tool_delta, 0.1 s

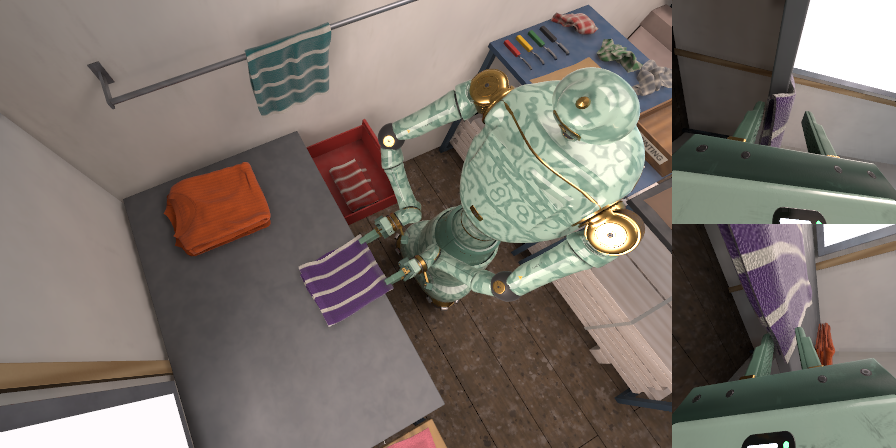R 114 1208 408, -83 31 -46, -27 -95 -14, 31. L 196 1215 253, -88 1 -48, 0 -100 0, 53. Base. Camera 1996, 1 93 37, 100 -1 0

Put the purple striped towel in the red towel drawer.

R500501500500500500492 L500503497500500500492 B500500500
